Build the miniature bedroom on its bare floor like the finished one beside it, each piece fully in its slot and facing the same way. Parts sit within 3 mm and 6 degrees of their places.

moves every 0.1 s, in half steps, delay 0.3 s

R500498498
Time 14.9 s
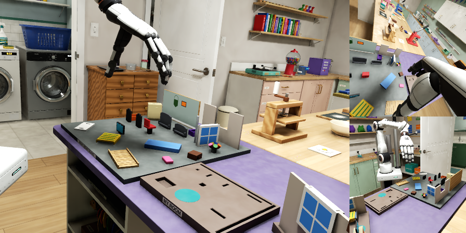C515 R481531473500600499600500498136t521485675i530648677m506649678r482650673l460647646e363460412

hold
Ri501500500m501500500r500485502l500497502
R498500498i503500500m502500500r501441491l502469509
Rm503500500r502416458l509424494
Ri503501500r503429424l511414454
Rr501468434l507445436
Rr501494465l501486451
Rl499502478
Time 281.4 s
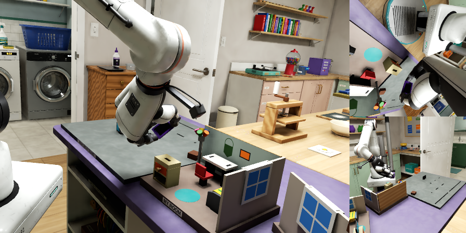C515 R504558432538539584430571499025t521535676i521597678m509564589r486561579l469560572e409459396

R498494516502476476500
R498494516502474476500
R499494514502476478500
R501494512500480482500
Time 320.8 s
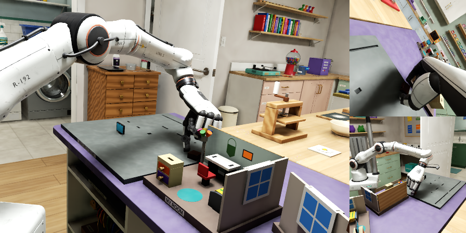C515 R531585471485596478579499439028t521532676i521601678m509562606r486557594l470556584e457508415

Rt500504500i500496500
hold
Rt500503500i500496500
Rt500503500i500496500
Ri500496500
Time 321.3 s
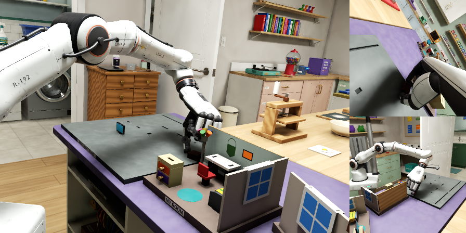C515 R531585471485596478579499439023t521536676i522598678m509562605r486557594l470556584e457508415

Rt500503500i500496500
Rt500503500i500496500
Rt500503500i500496500
Rt500503500i500496500
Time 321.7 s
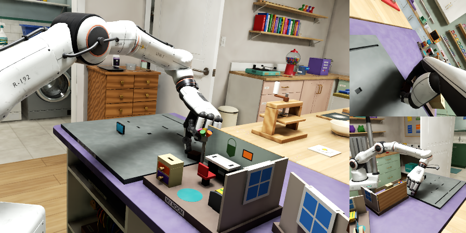C515 R531585471485596478579499439018t522538676i522594678m509562605r486557594l470556584e457508415

Rt500501500i500498500
Rt500506499i500494498m500500497r500501497l500500498
Rt500510498i501489497m500499495r500500496l500500496
Rt500511497i501489497r500500496l501500496
R498496498t501513497i502488497m500500495r500500496l501501496
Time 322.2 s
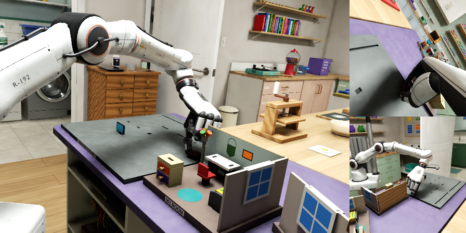C515 R531585471485596478579499439015t522540677i522591678m509562605r486557593l470556584e457508415

R498482498m500500495r500500496l501501496
R498468498r500501496
R498464498m500500496r500501496l500501497
R498468498m500500496r500501496l500501497
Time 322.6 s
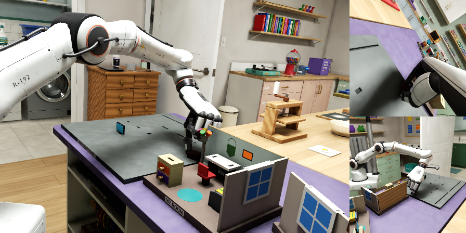C515 R532583471485596478579499439013t521541676i522590678m509561597r486557587l470557578e457508415

R498476498
R498486498m500500496r499501497l500501497
R498494498
Rm500501497r499502498l500501498
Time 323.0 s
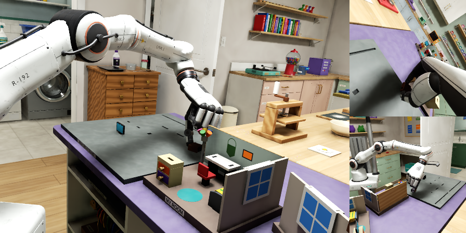C515 R531578471485596478579499439013t521541676i522590678m509561593r486558583l470558575e456506414

hold
Rm500502499r500502499l500501499
R498494498
R498476498
R498452498
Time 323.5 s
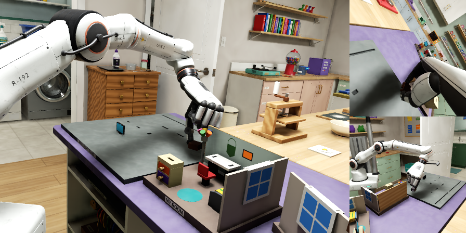C515 R531577471485596478579499439014t521541676i522590678m509563590r486560580l469559572e456506414

R498422498
R498400498500498500500
R503390492500492500500
R506396485500484500500
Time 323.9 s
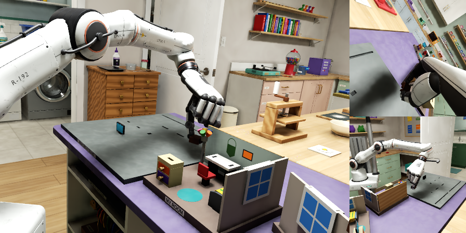C515 R531568471485596478579499439014t521541676i522590678m509564589r486561580l469560572e456505414

R509420475498474500500
R511448469498466500500
R513478467500462500500
R513492467502462500500
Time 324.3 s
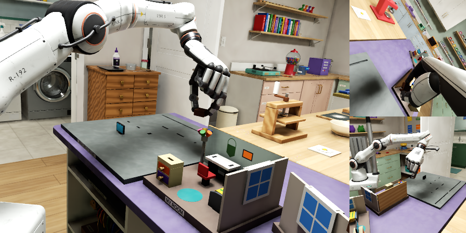C515 R533546469488596477586498449014t521541676i522590678m509564589r486561580l469560572e454498410

R511498467502462500500
R511500467502462498500
R513500467504462498500
R513500467504462498500
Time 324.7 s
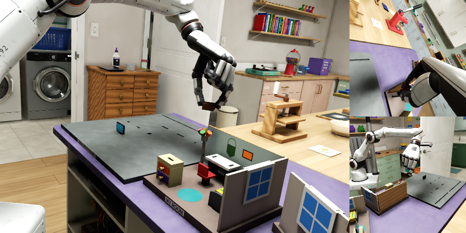C515 R537544462494596473597499475014t521541676i522590678m509564589r486561580l469560572e448482397

R511500467502460498500
R514500465502460498500
R514500465504462500500
R514500465504462500500
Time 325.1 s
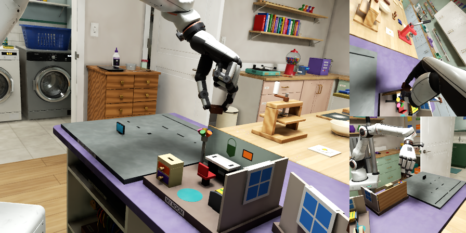C515 R540544455502596473600499504014t521541676i522590678m509564589r486561580l469560572e443472384

R514498465502462498500
R514498465502462498500t502513497i501489497r499501499
R514500465502464500500
R514500465502464500500
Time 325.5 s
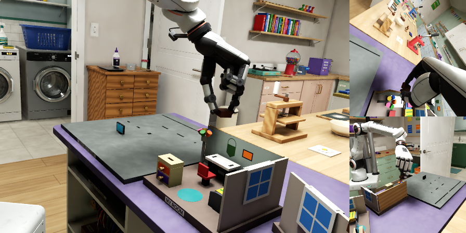C515 R544544448510596475594499533014t521541676i522590678m509564589r486561580l469560572e438466374

R514500465502462500500
R514500463502462500500
R516498463502462500500
R516498463502464500500
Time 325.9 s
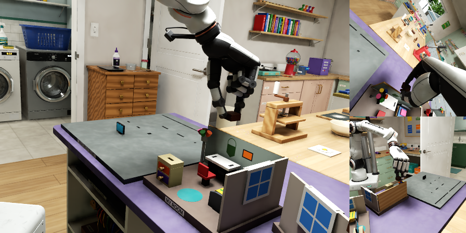C515 R548544441516596479581500559014t522541676i522590678m509564589r485561579l469560572e435464366

R516500463502464500500
R516500463502464500500
R516500463502464502500
R516500463502462502500
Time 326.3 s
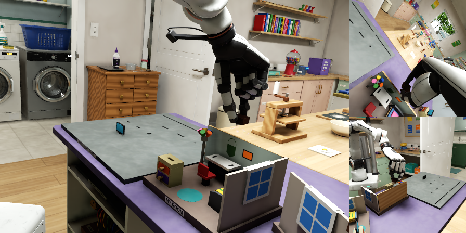C515 R552545434522596484561499579014t522541676i522590678m509564589r485561579l469560572e435463361

R518500464502462500500
R516500465502462500500
R516498463500462502500
R516500463500462502500
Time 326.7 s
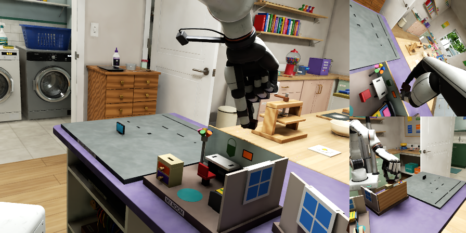C515 R555545427525596491536499593014t522541676i522590678m509564589r485561579l469560572e439464359

R516500463500462502500
R516502463500462502500
R516502463500462502500
R516502463500462502500
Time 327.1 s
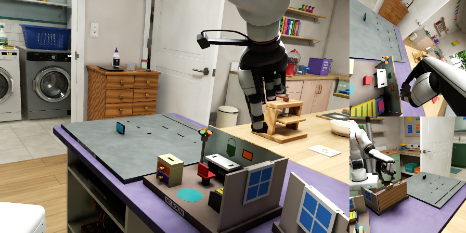C515 R559545420527596499508499600014t522541676i522590678m509564589r485561579l469560572e447466358

R516500463500462502500
R516500463500462502500
R518502464498462502500
R518504464498462502500
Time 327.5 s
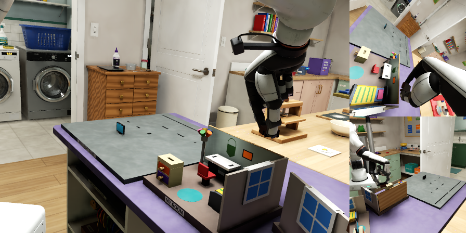C515 R563545414526596507479498598014t522541676i522590678m509564589r485561579l469560572e458471357

R516506465498464504500
R513512469498468504500
R508524479498478502500
R501530488498490502500
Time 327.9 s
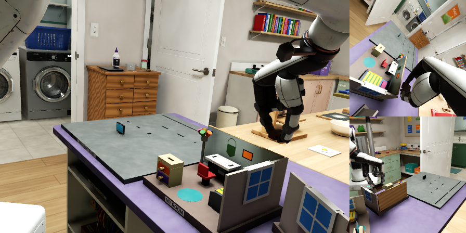C515 R567545407523596514452498588014t522541676i522590678m509564589r485561579l469560572e470480356

R498524496498496502500
R498512498
hold
R496500498
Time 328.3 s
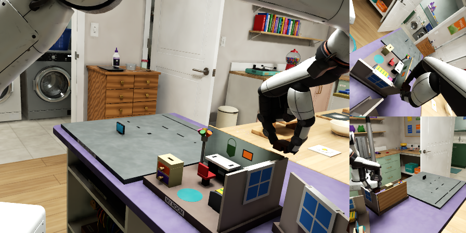C515 R568551404521596516443498582014t522541676i522590678m509564589r485561579l469560572e476485356

hold
hold
R498502498500498500500
R498506498500496500500t500513497
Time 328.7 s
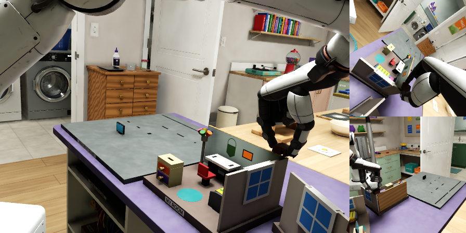C515 R568552404520597516443499582014t522541676i522590678m509564589r485561579l469560572e476485356

R496508498
hold
R498500498
R498502498
R498506498
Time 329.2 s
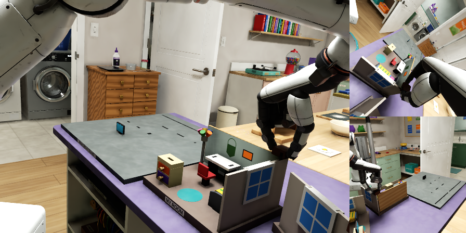C515 R568553404520597516441499581014t521541676i522590678m509564589r485561579l469560572e477485356

R498508500
R498512498
R498516498
R498512498
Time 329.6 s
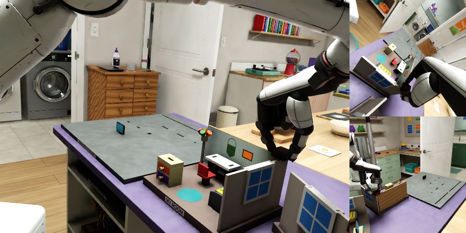C515 R568554404520597516441499581014t521541676i522590678m509564589r485561579l469560572e477485356

hold
hold
hold
Rt501506499i501494499
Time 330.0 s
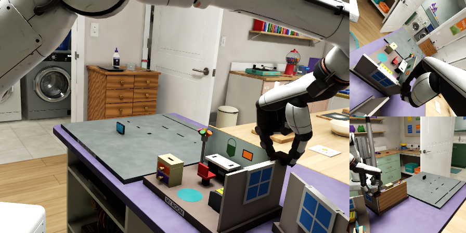C515 R568557404520597516441499581014t521541676i522590678m509564589r485561579l469560572e477485356

Rt500499500i500499500
Ri500501500
Rt500498500i500502500
Rt500498500i500502500
Rt500498500i500503500
Rt500495500i500505500m500498504r500498505l501498505
Rm500496506l500498504
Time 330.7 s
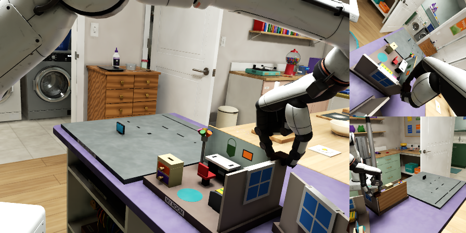C515 R568557404520597516441499581018t521539677i522593678m509564589r485561579l469560572e477486356

Ri500503500m500497511r500497509l501497508
Rm500500509r500499506l500499505
R498492498t501500500m499502506r500500505l500501504
R498482498m499502505r500500503l501500502
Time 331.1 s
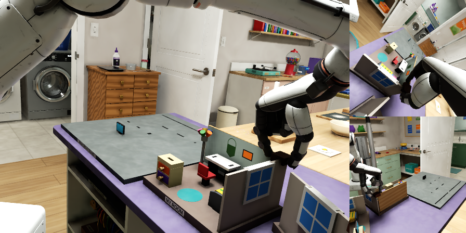C515 R568557404520597516441499581023t521534677i522598678m509560594r485559584l468558576e477486356

R498474498m500500503r500500503l501500502
R498470500m500500503
R498476500r500499502l501500502
Rm500501501
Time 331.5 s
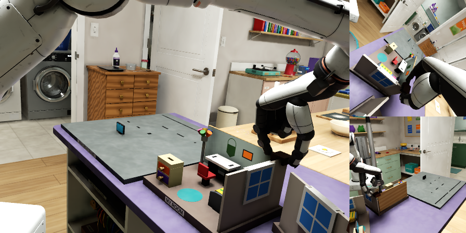C515 R568555404520597516441499581025t521534677i522599678m509561603r485558591l469557581e477485356

R498498498r500499502l501499501
Rl500499501
hold
Rt500499500i500502500m500500501
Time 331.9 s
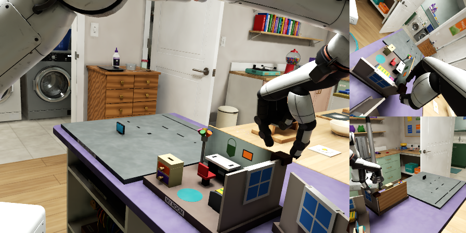C515 R568552404520597516441499581025t521534677i522599678m509562605r486557594l470556584e477485356

Rt500488502i501512502m499499513
Rt500471503i505532503m497518547
Rt500463501i506536501m496557567
Rt500464497i509533497m499581554
Rt500477496i508519496m503568524
Ri505510497m504535503
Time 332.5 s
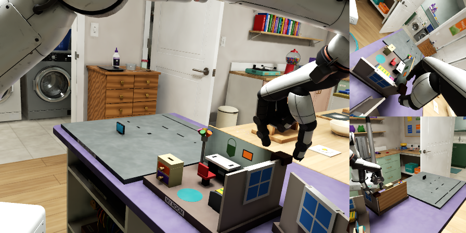C515 R568552404520597516441499581060t521514680i524622682m507568639r486557594l469556584e477485356

Rm502512500
Rm500504500
Rm500502500
hold
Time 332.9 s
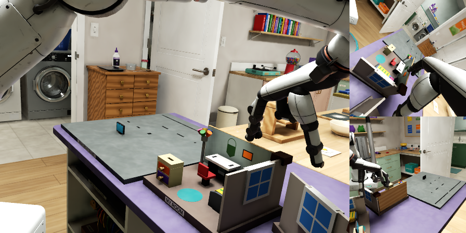C515 R568552404520597516441499581136t521485675i533648677m509647678r486557594l469556584e477485356

R498496498t500505501i500497501m500499499
R496482500t500512502i500490501m500493500
R494464503t500517501i500485501m500488500
R480454518500508500500t500514500i500488500m500488500
R464456536498516502500t500511500i500489500m500488500
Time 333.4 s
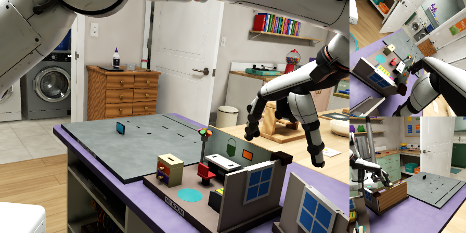C515 R568550404520597516441499581134t521490676i533644678m509647678r486557594l469556584e476485356

R451472549498520504500t500511500i500489500m500488500
R444494554500522504500t500514500i500488500m500488500
R442508556500522502500t500513500i501489500m500488500
R442512558500524502500t500511500i501489500m500488500
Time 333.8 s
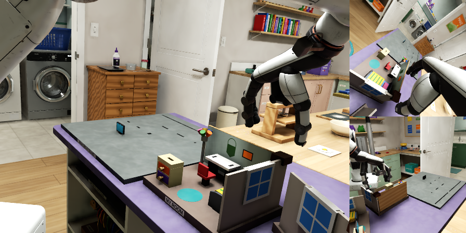C515 R562542411520597513450499586100t522507677i533627678m509631678r486557594l469556584e468478358

R442512558500524504500t500509500i500488500m500488500
R444512556502524504500t500508500i500488500m500488500
R444512556502524502500t500508500i500488500m500488500
R442512556502524502500t500509500i500487500m500488500
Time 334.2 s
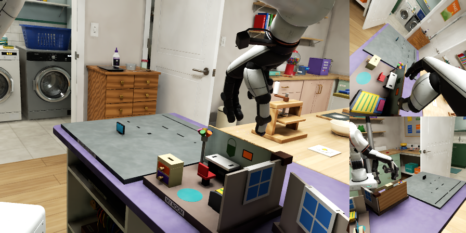C515 R549545424519598508466499594070t521522677i534612678m509615678r486557594l469556584e455470360

R442510556502522502500t500509500i500487500m500488500
R442510556502522504500t500509500i500488500m500488500
R442512558502524504500t500510500i500494500m500489500
R442512558502524502500t500510500i500496500m500495500
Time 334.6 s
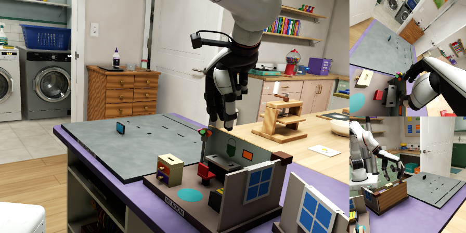C515 R538548436518598504484499599044t521533677i534596678m509600678r486557594l469556584e444465361

R444512556502522502500t500504500m500496500
R442512556502522502500m500499500
R444512556504524502500t500502499i499497499m500496499r500500499
R444512556504524502500t499500500i500499500m500499500
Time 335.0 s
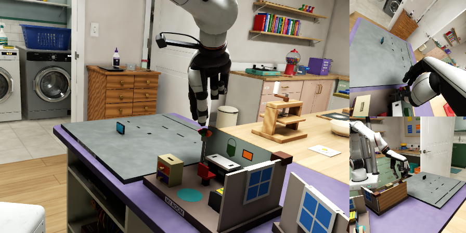C515 R524552451515599501504498600025t522543677i534588678m509589678r486557594l469556584e436463362

R442512558504524502500t500502500i500501500r501500500
R444512558502522502500i500501500
R444512556502522502500i500501500
R444512556504522504500r499500500
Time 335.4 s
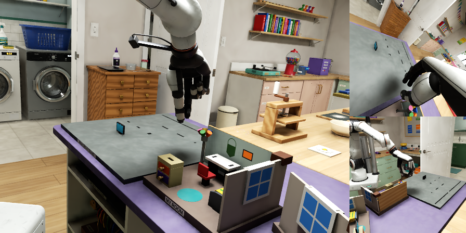C515 R513555462513599500521497598023t521543677i534587678m509588678r486557594l469556584e430462362

R444512556504524502500r499500500
R444512556504524502500
R444512556504522502500
R444512556504522504500
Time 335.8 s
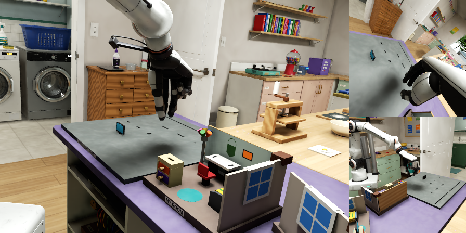C515 R501558475510599499538497593022t521545676i534588678m509588678r486557594l469556584e427462365

R444512556504524504500
R444512556504524502500
R444514556504524502500
R444514556504524502500
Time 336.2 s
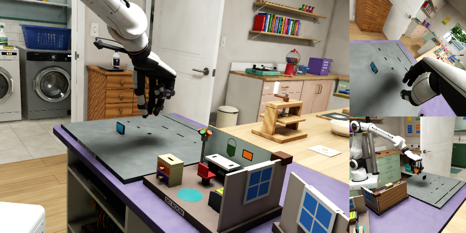C515 R489561488507600499553497585022t521545676i534588678m509588678r486557594l469556584e426463371

R444512554504524502500
R444512556504524502500
R448516553504522502500
R451524549504520502500
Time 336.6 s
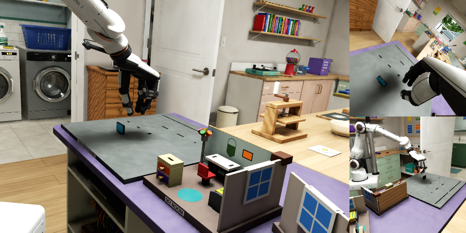C515 R477564501506600500568496573022t521545676i534588678m509588678r486557594l469556584e425466380

R464528536504516500500
R482530518502508500500
R494524503
R498514500
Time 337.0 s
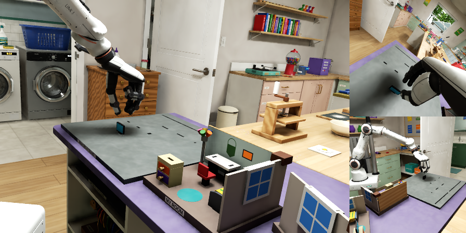C515 R467569512505600502579495562022t522545676i534588678m509588678r486557594l469556584e422471391

R500504498
hold
hold
hold
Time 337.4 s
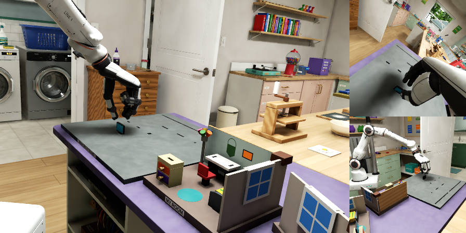C515 R466573513504600502579495561022t522545676i534588678m509588678r486557594l469556584e422472393

hold
hold
R500500498
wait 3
R502516496502500500500
R502532496
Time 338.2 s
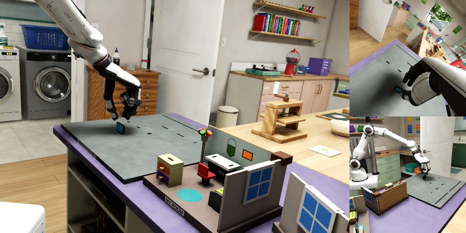C515 R466573513504600502579496561022t522545676i534588678m509588678r486557594l469556584e423472393

R500542496
R500536498
R500520498
R500504498
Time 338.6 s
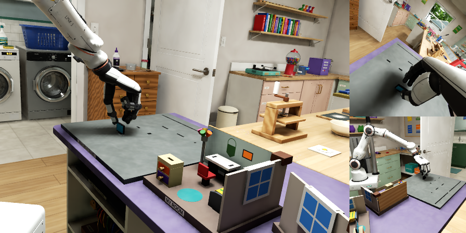C515 R466579512504600502579495561022t522545676i534588678m509588678r486557594l469556584e423473394

hold
Rt500502500i500497500m500497500
Rt500505500i500495500m500495500
Ri500495500m500495500
Rt500504500i500494500m500495500
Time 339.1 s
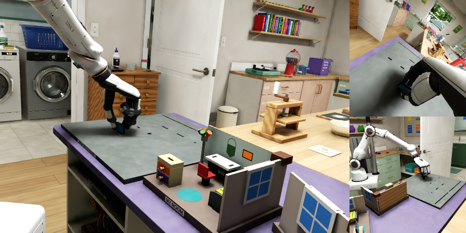C515 R466582512504600503579495561021t522545676i534588678m509587678r486557594l469556584e423473395

Rt500504500i500495500m500495500
Rt500504500i500494500m500494500
Rt500504500i500494500m500494500
Rt500504500i500494500m500494500
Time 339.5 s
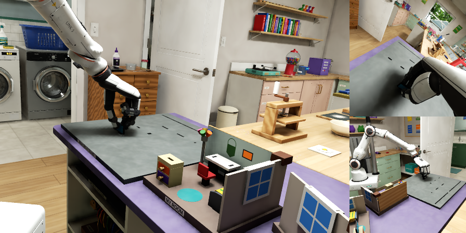C515 R466582512504600503579495561009t522551677i534580678m509581678r486557594l469556584e423473395

Rt500504499i499498499m500498499l501500500
Rt501512496i498496498m500496497r500501496l501500497
Rt502519493i498493496m499494495r500500496l501501496
Rt502518493m499492495r500500496
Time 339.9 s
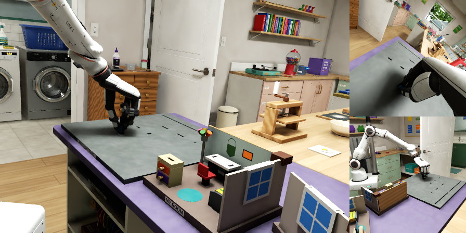C515 R466582512504600503579495561003t522552677i534576679m509576679r486557594l469556584e423473395

R500496498t501518494i498490496m499490496r500500496l501501496
R500482498r500500496
R501464494r500501496l501501497
R510448477t502518494r500501496l500501497
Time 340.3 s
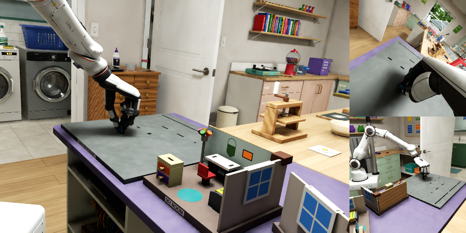C515 R466582512504600503579495561001t522555676i534577678m508577678r486557589l470557580e423473395

R523444452
R538456428r500501496l500501497
R546472410
R548480406r500501497l500501497
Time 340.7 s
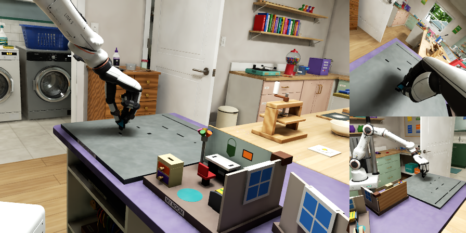C515 R468572508504600503579495561001t522554676i533577678m508576678r486558584l470558576e423469388

R548480404498502500500
R548480404r499502498
R548480403
R548478404
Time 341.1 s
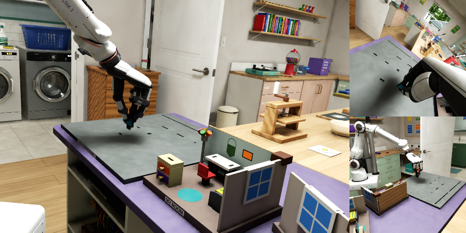C515 R479567488504600503579495561001t522554676i533577678m508576678r486559581l469559573e422463372

R546478406
R548478404
R548478404
R548480406
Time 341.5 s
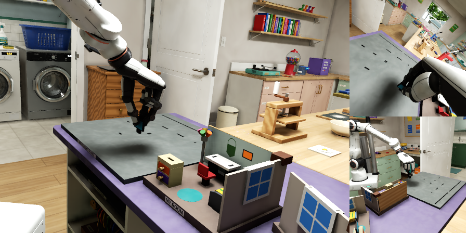C515 R489563467504600503579495561001t522554676i533577678m508576678r486560580l469559572e419460357

R548480404498502500500
R548478403
R548480406
R546486410
